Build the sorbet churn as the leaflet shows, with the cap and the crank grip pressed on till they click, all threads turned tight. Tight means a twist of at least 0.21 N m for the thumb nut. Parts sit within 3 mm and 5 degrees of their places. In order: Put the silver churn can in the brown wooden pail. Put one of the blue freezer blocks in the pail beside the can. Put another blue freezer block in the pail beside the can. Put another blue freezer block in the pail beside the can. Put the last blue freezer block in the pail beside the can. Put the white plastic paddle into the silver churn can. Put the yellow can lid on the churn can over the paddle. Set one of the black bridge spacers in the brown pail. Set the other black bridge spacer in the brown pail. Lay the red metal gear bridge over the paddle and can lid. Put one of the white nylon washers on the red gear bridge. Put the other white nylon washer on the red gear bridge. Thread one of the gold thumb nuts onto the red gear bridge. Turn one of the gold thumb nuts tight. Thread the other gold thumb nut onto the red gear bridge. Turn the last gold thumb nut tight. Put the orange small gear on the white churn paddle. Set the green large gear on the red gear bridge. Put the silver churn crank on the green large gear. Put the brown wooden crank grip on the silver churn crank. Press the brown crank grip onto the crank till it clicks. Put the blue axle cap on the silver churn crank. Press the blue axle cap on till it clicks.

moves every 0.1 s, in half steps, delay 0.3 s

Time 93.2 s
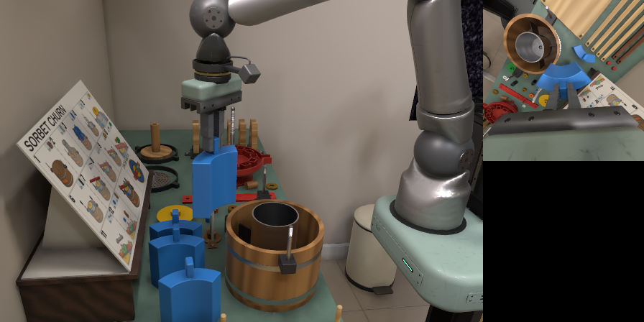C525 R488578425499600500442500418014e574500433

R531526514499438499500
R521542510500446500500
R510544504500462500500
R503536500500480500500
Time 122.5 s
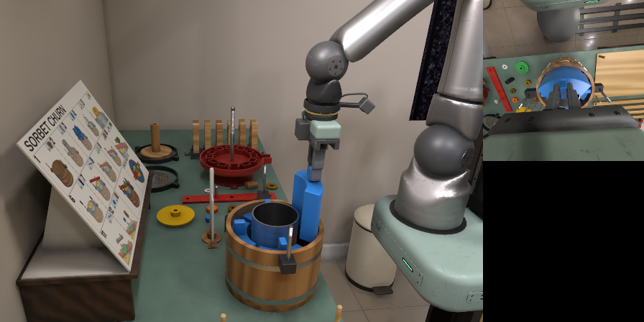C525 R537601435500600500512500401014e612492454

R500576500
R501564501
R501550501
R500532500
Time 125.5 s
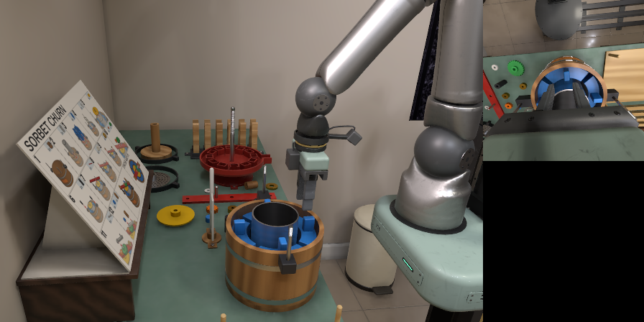C525 R533615438500600500512500401036e597493445

R420474553
R420474553
R420476553
R420478553e436524490
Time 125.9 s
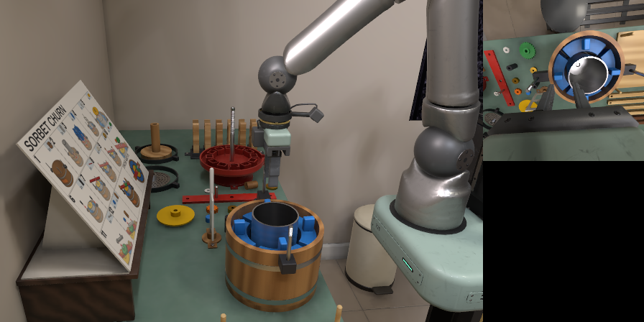C525 R515608450500600500512500401036e587495443

R420480553
R421488549
R431498544
R461514526
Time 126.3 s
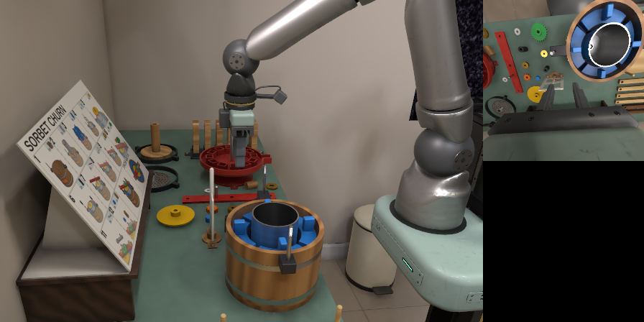C525 R497602462501600500512500401036e573499441

R489526509
R500518500500502503500
hold
hold
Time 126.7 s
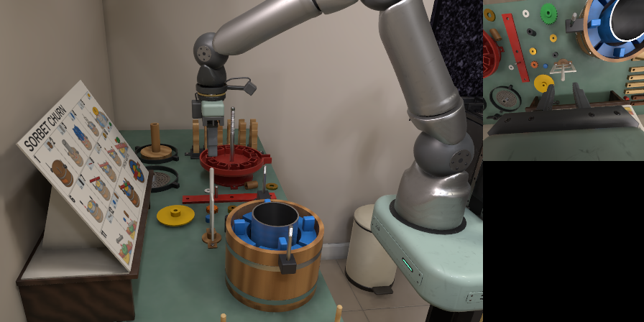C525 R483602471501600500512500401036e560506442

R500524500
R500548500
R501560501
R503562500
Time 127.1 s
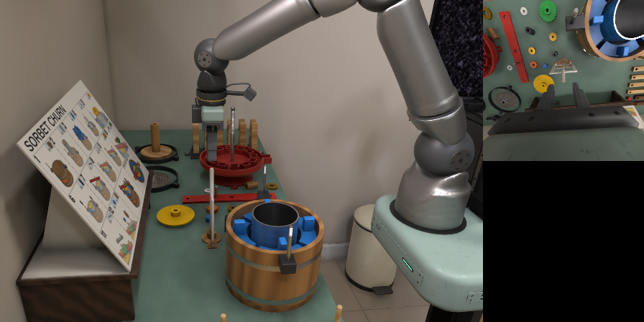C525 R483604471500600500511500401036e559506442

R501552499
R499536499
R500518500
hold
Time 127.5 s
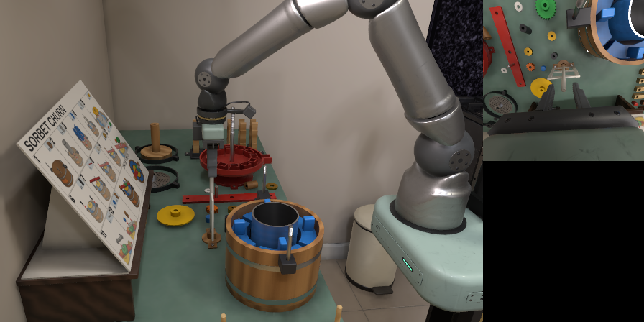C525 R483617471500600500511500401036e554509442

hold
R500498500500500500464
hold
hold
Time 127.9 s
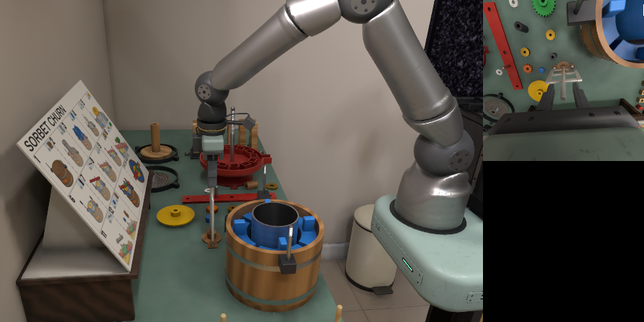C525 R483622471500600500511500401036e552511442

hold
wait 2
R500480500
R500456500
R501438499
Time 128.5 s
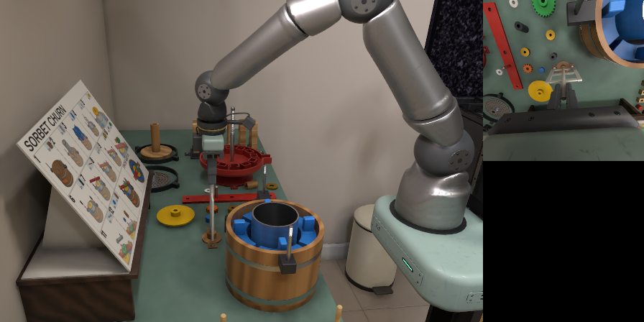C525 R483621471500600500511500401009e552511442

R503426497
R511412489
R521406479
R531408466
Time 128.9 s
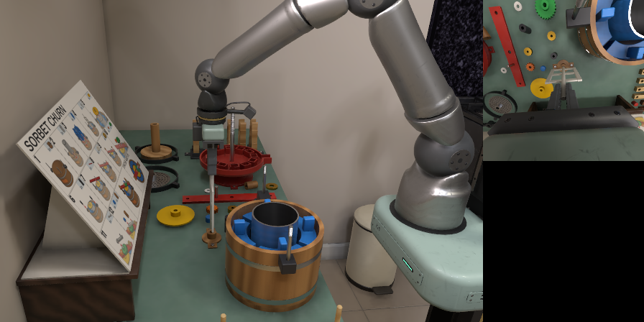C525 R483613471500600500511500401009e556508442

R539416457
R549426450
R555436442
R560446436
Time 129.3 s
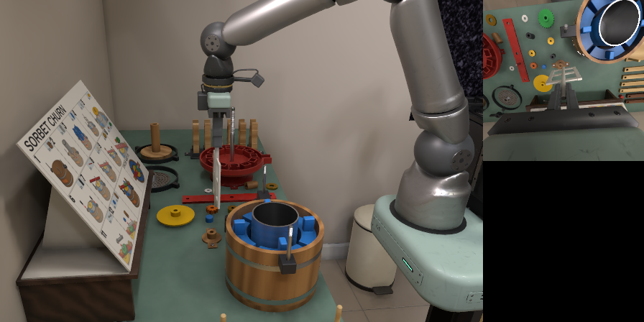C525 R487593466499600500511500401009e569501442

R565454432
R566460430
R566468430
R565484432
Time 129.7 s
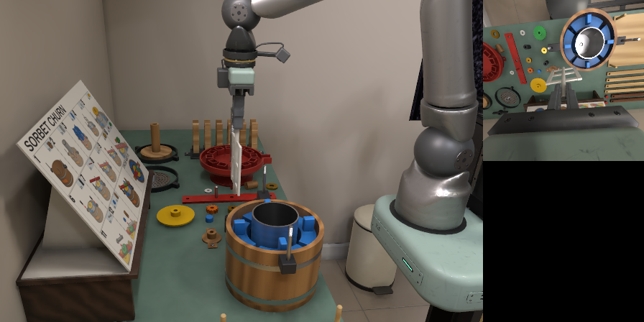C525 R500578453499600500511500401009e586495444

R558500439
R535518462
R514530486
R503522497
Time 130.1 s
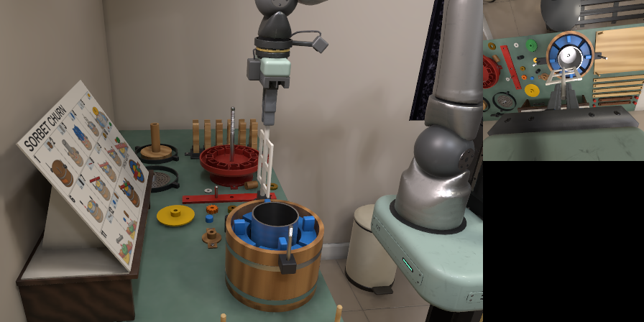C525 R514572438499600500511500401009e602492449

R500506500
hold
hold
R499512501500506500500
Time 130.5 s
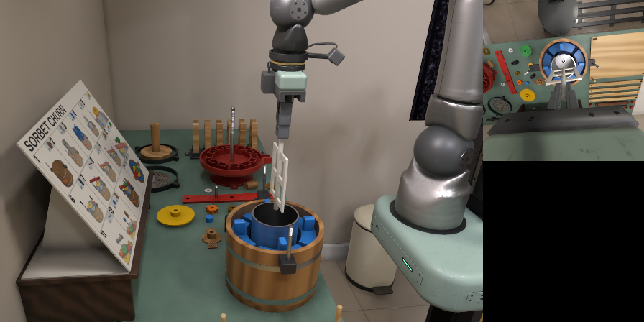C525 R519576433500600500511500401009e605492450

R499526501500512500500
R500532500500510500500
R500534500500506500500
R500540500
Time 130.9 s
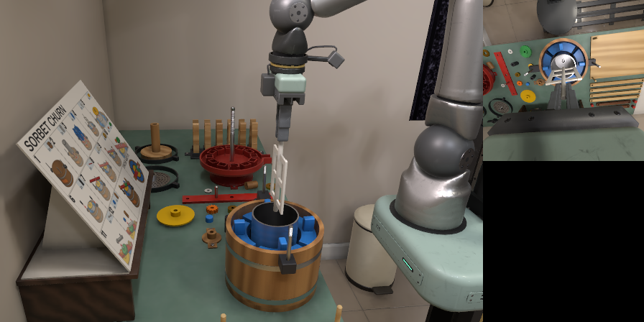C525 R519578433500600500508500400009e604492449

R500550500
R500566500
R500580500
R500584500
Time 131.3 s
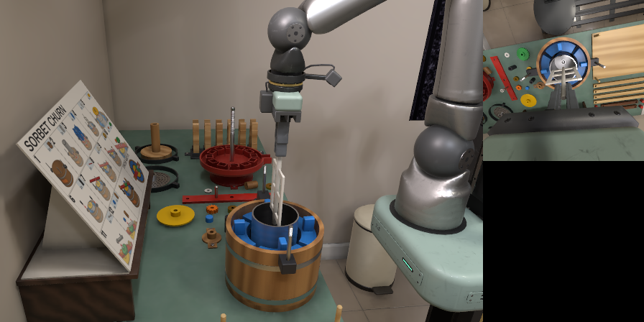C525 R519587433500600500504500400009e601492448

R500582500
R500568500500500500500
R500552500
R500536500
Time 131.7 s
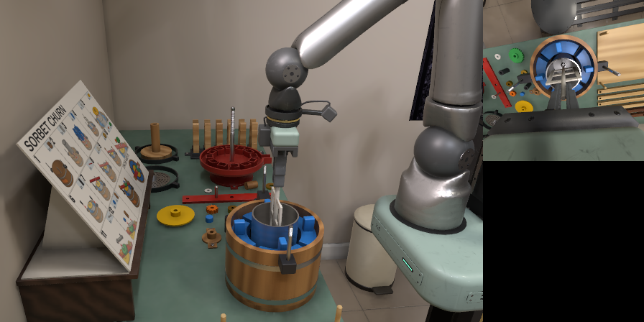C525 R519604433500600500504500400009e594493443

R499524501
R500516500e489504486
R500514500
R500510500
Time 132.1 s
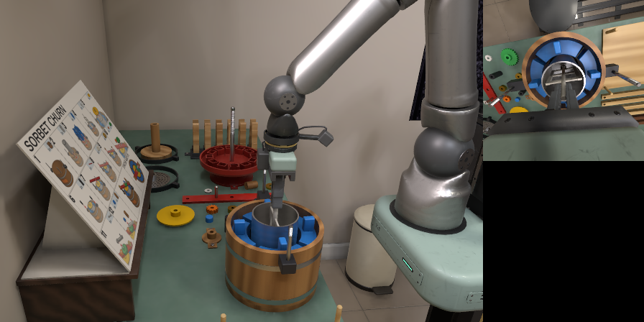C525 R519615433500600500504500400009e586495439

hold
hold
hold
R500502500500500500525
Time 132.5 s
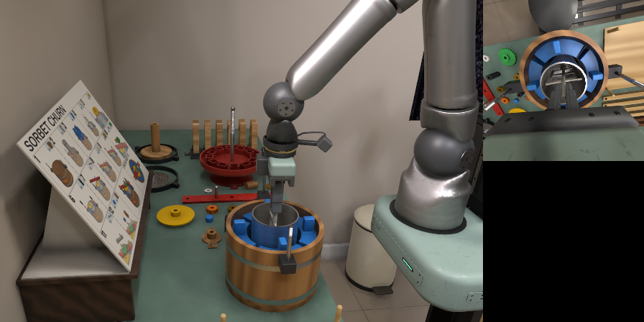C525 R519618433500600500504500400009e584496437

hold
hold
hold
hold
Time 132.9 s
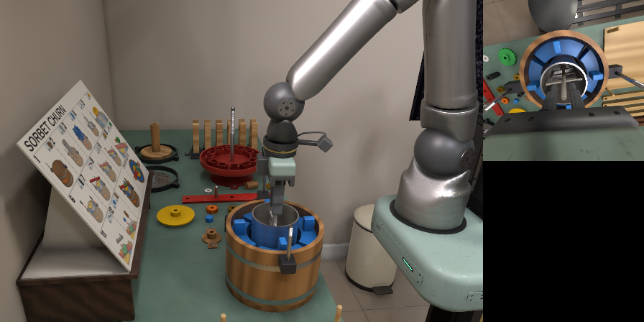C525 R519618433500600500504500400034e584496437

hold
hold
hold
hold
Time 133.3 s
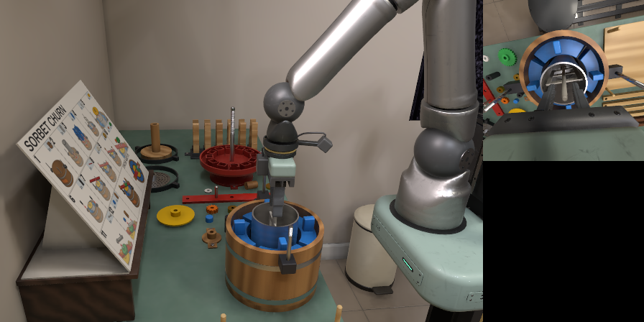C525 R519618433500600500504500400034e583496437

hold
hold
hold
hold
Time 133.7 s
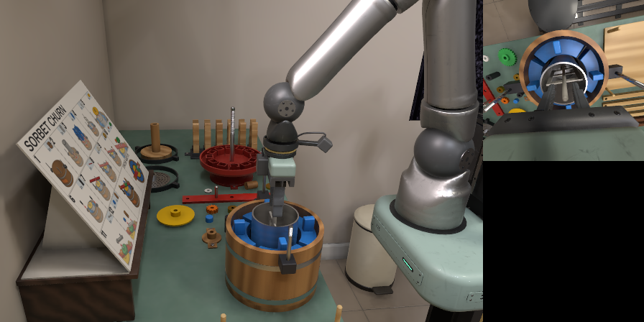C525 R519618433500600500504500400034e583496437

hold
hold
R500496500
R500478500
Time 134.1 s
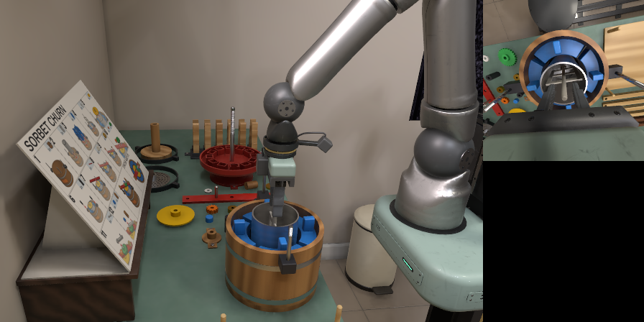C525 R519618433500600500504500400034e583496437

R499456501500500500516
R492440509
R480438520
R458470543501498499500
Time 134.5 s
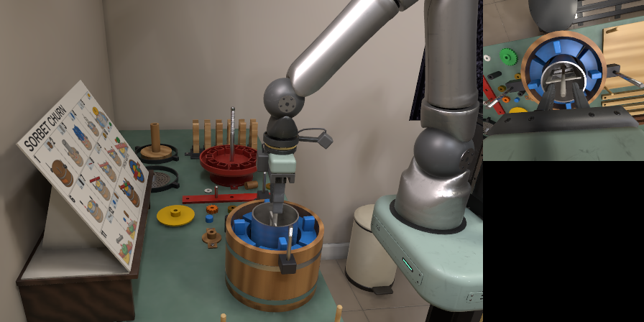C525 R519614433500600500504500400034e585495438

R435508563
R425532570500496500500
R428538573
R430540571500496500500
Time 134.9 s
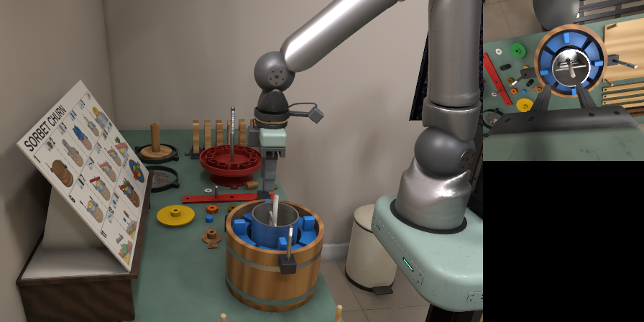C525 R512605440500600500505500400050e588494441

R430544568
R431546567501498501500
R434546567500498503500
R433546565500496503500
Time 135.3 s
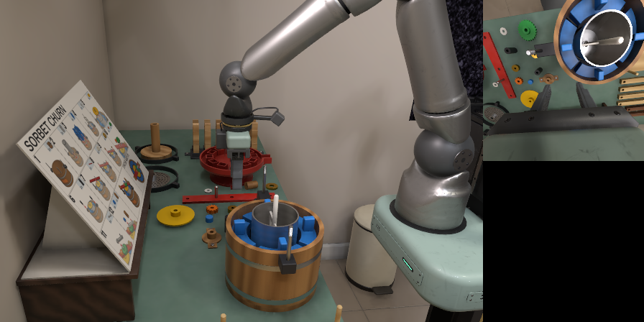C525 R496614456501600500508500400050e569501439

R431546567
R433548565500498500500
R434548567500496500500
R434548567501496501500
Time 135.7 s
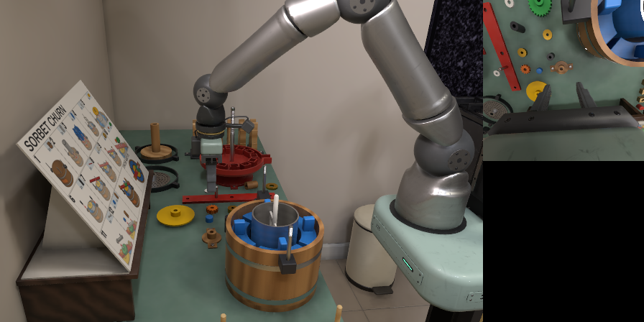C525 R481624471500600500510500401050e551511443

R434550564
R437552558500498503500
R445552553
R468546533
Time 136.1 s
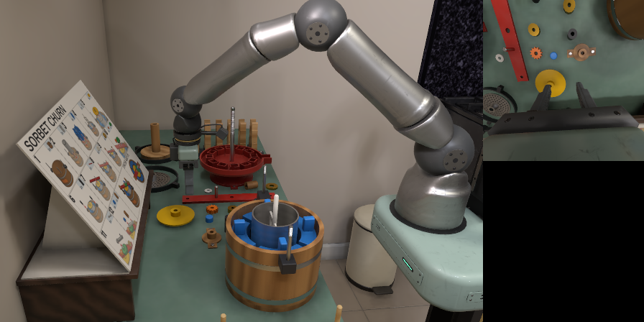C525 R466635486501600500512500401050e536525452

R489538509e482532502
R499520499e491514494
R500506500
R501500501500500500500
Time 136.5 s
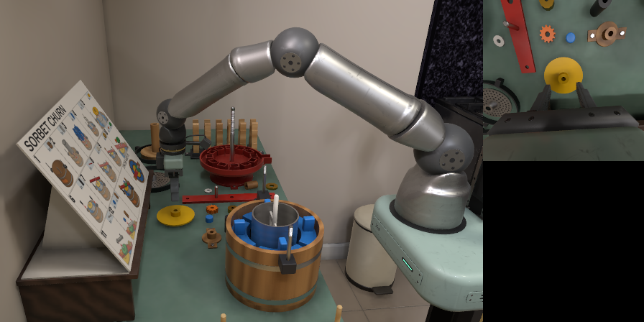C525 R456646495500600500513500401050e526540460

hold
R499502499
R500516500
R500534500
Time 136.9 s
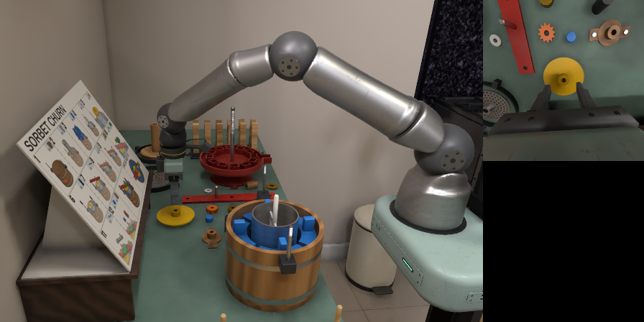C525 R456648495500600500513500401050e525542460

R500546500
R500546500
R500538500
R500526500
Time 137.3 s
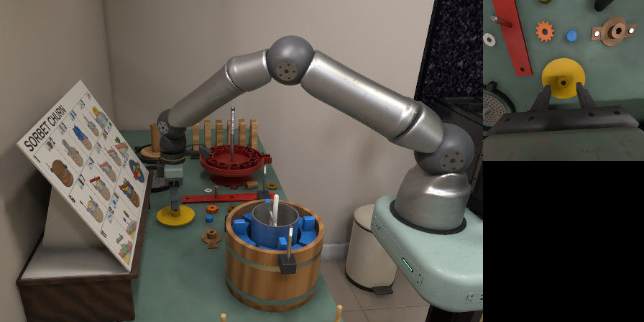C525 R456653495500600500513500401050e524544460

R500514500
hold
hold
R500498500500500500460
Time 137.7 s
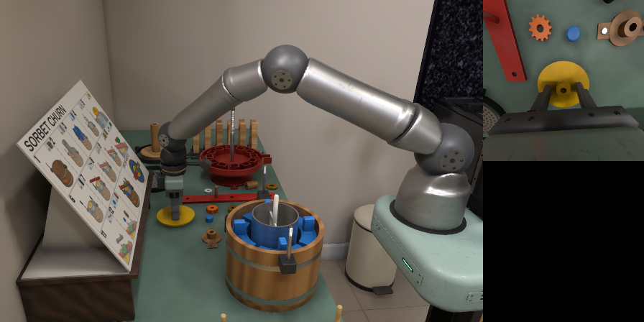C525 R457660495500600500513500401050e522549461

R500498500500500500460
R500500500500500500460
R500500500500500500490
R500500500500500500490
R500500500500500500490
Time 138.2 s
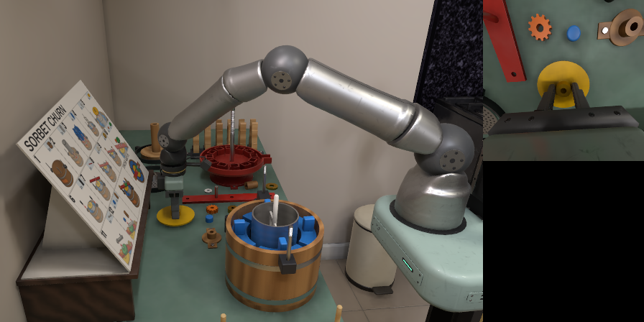C525 R456660495500600500513500401027e522549461

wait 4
R500478500
R501452499
R510424490
R518410482
R531406469
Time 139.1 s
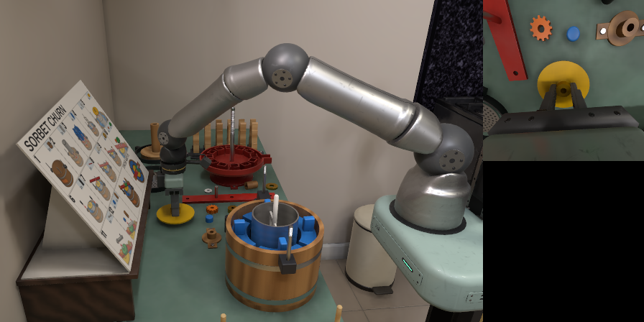C525 R456657495500600500513500401027e523548461

R542412457
R551422449
R559430443
R563436439e563432456
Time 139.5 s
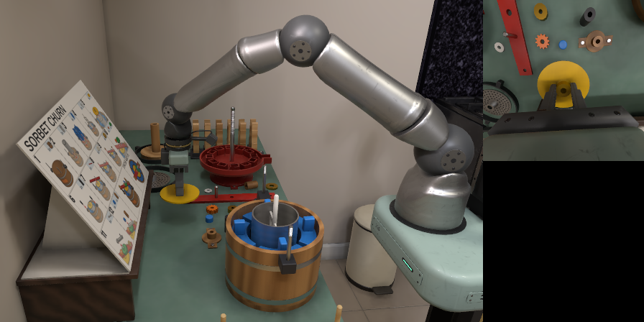C525 R462638490499600500513500401027e530534457

R565442435
R567450432
R570454432
R572456430
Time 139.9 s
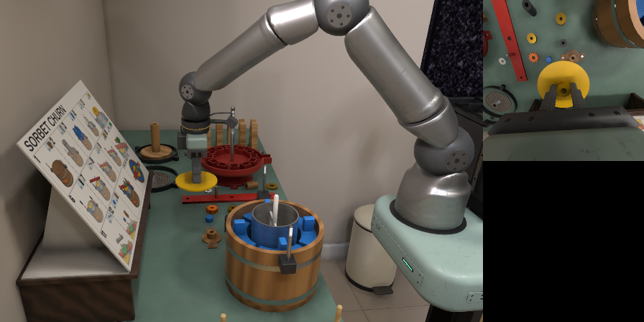C525 R475622477499600500513500401027e544517448

R570458429
R570460429
R572460427
R573462429
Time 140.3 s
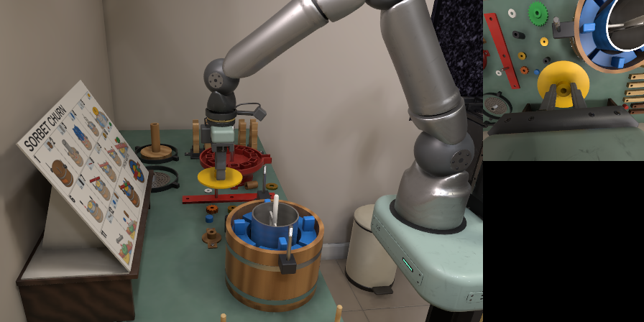C525 R490612461499600500513500401027e561505441

R573462429
R569466430
R563474436
R544494456
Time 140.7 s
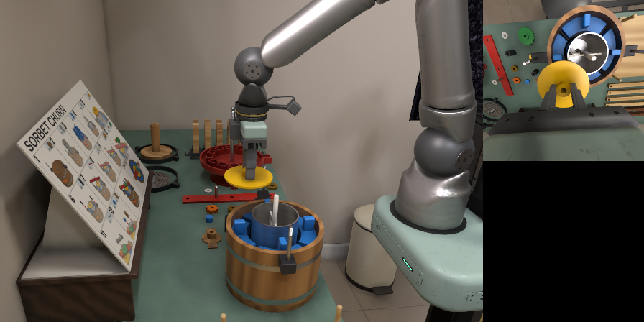C525 R507604445499600500513500401027e580496440

R522510477
R507510490
hold
R500500500
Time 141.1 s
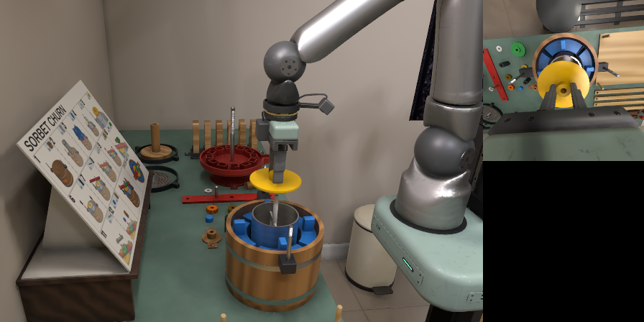C525 R518600434500600500513500401027e594493444

hold
R500502500
R500514500
R499528499
R499528499
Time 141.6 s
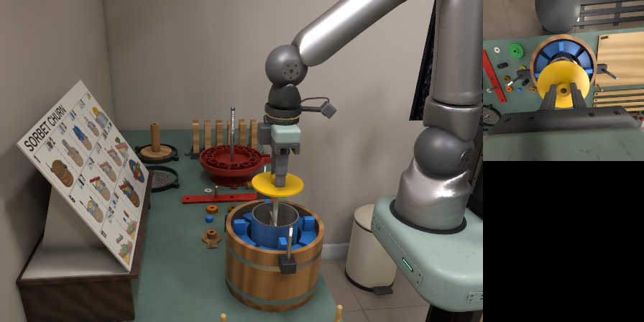C525 R519601433500600500513500401027e594493444

R500522500
R501530501
R500542500
R500544500
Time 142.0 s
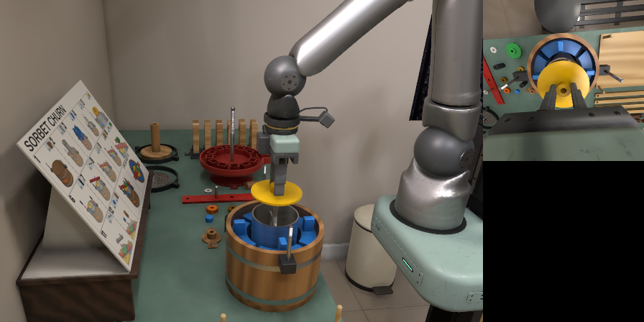C525 R519606433500600500513500401027e591494442

R501538501
R500528500
R500520500
R500510500
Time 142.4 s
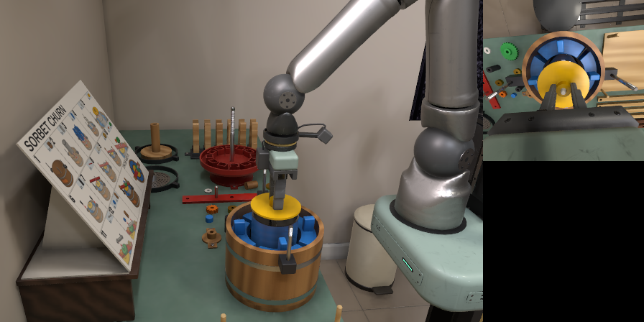C525 R519615433500600500513500401027e586495439

hold
hold
hold
hold
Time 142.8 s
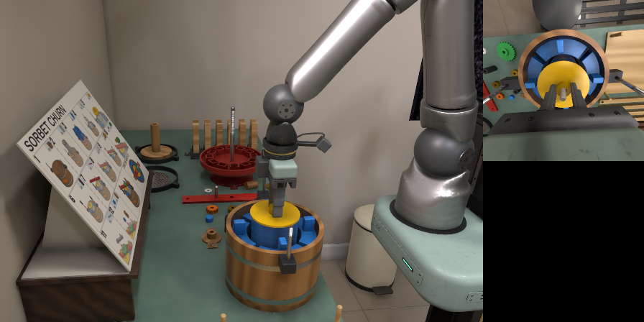C525 R519619433500600500513500401027e583496438

R500500500500500500523
R500502500
hold
hold
hold
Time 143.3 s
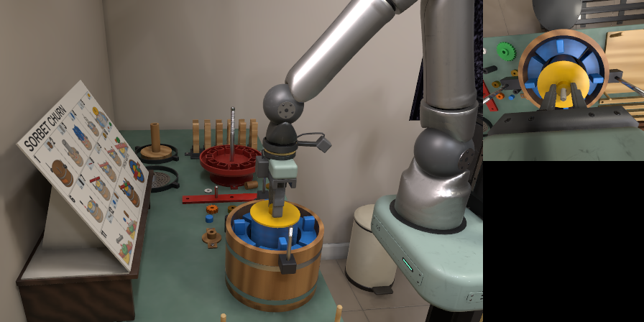C525 R519619433500600500513500401027e583496438

hold
R500478500
R499454501
R496432507
R490424518
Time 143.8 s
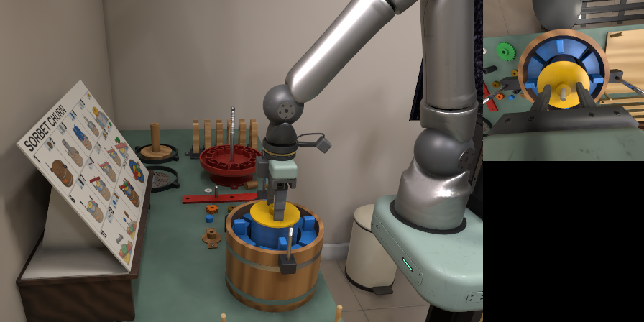C525 R519618433500600500513500401050e583496438

R476446547
R461480574500500500494
R454512584
R455532585
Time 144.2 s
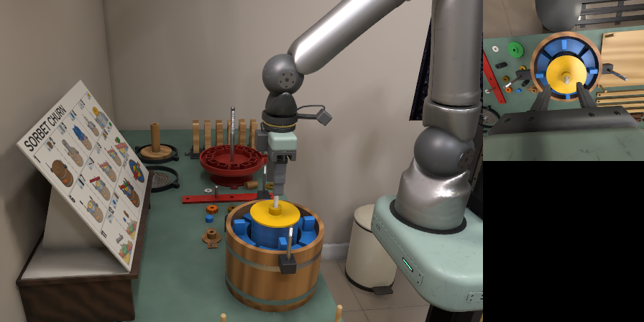C525 R517604436499600500513500401050e591494442

R455546582
R457552581
R461556577e421532500
R462562572e421538506
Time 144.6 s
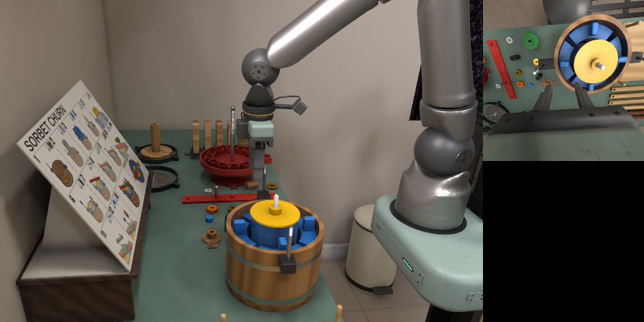C525 R507607455500600500513500401044e582496443

R465570564
R469576557
R476582541
R486582526
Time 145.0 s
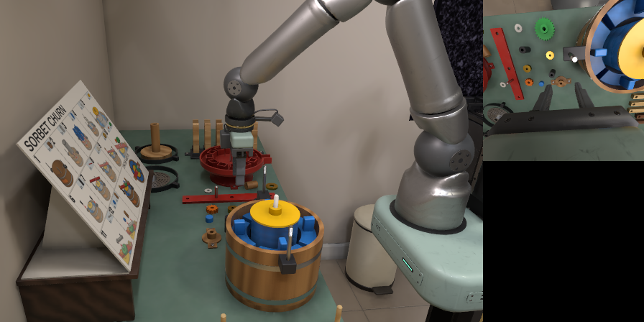C525 R498621471500600500513500401044e564503443

R494564511
R500544503
R500522500
R500506500
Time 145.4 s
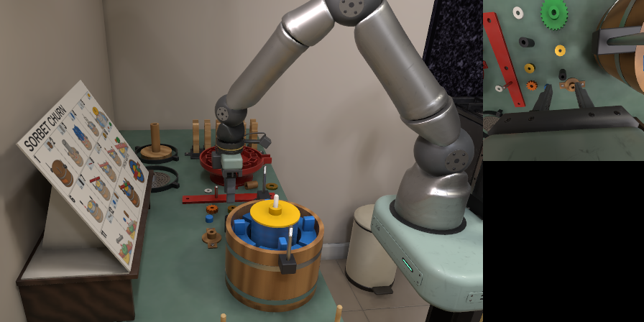C525 R494638479500600500513500401044e549513448

hold
hold
R500520500
R500542500
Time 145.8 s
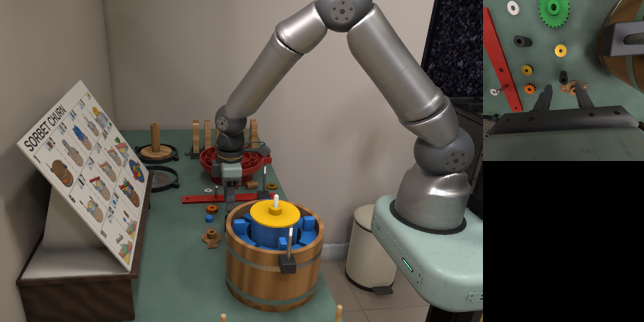C525 R494643480500600500513500401044e546516450

R500556500
R500558500
R500548500
R500532500
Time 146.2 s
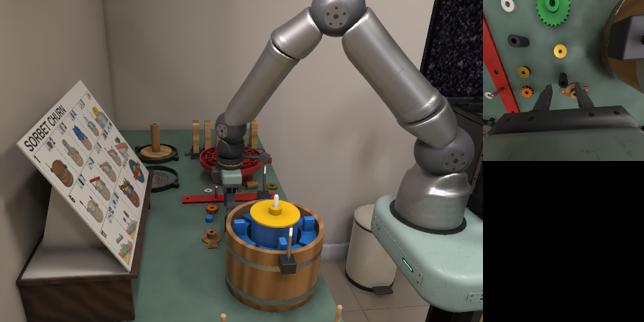C525 R494649479500600500513500401044e543518451

R500514500
R500504500
hold
R501500499500500500460
